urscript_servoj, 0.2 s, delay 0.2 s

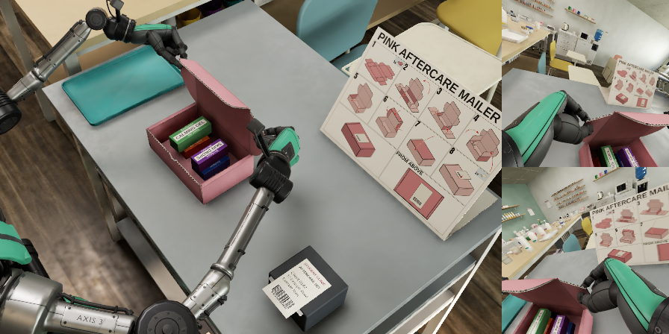R joints 75 49 -65 80 104 -35 35, 668 -130 998, 4 84 -54, 100 -4 0, 0, tips 15 36 124, 16 55 126, 7 43 74, -10 41 66, -21 40 59. L joints 45 27 -7 86 65 -65 34, 657 182 998, 12 -83 -54, -99 -13 -1, 0, tips 15 -38 125, 17 -54 126, 6 -43 74, -10 -40 66, -22 -39 60. Torso joints 228. Base. Camera 159 -769 1895, 38 50 -78, 80 -60 0
servoj([1.3145, 0.8519, -1.1381, 1.3970, 1.8203, -0.6028, 0.6149]) # right
rq_move(255) # right
set_thumb([0.015, 0.036, 0.124]) # right
set_index([0.016, 0.055, 0.126]) # right
set_middle([0.007, 0.043, 0.074]) # right
set_ring([-0.010, 0.041, 0.066]) # right
set_little([-0.021, 0.040, 0.059]) # right
servoj([0.7793, 0.4636, -0.1186, 1.4975, 1.1346, -1.1258, 0.6010]) # left
rq_move(255) # left
set_thumb([0.015, -0.038, 0.125]) # left
set_index([0.017, -0.054, 0.126]) # left
set_middle([0.006, -0.043, 0.074]) # left
set_ring([-0.010, -0.040, 0.066]) # left
set_little([-0.022, -0.039, 0.060]) # left
set_torso([0.228])
set_base([0.000, 0.000, 0.0000])

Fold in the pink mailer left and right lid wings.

servoj([1.3728, 0.9435, -1.2696, 1.6030, 1.3495, -0.4780, 1.2287]) # right
set_thumb([0.015, 0.045, 0.122]) # right
set_index([0.018, 0.045, 0.123]) # right
set_ring([-0.010, 0.041, 0.065]) # right
set_little([-0.022, 0.040, 0.058]) # right
servoj([0.6744, 0.4669, -0.1182, 1.6851, 0.9119, -1.0651, 0.8681]) # left
set_thumb([0.018, -0.063, 0.113]) # left
set_index([0.022, -0.027, 0.113]) # left
set_middle([0.007, -0.044, 0.071]) # left
set_ring([-0.010, -0.040, 0.063]) # left
set_little([-0.021, -0.039, 0.058]) # left
set_base([0.000, 0.000, -0.0002])
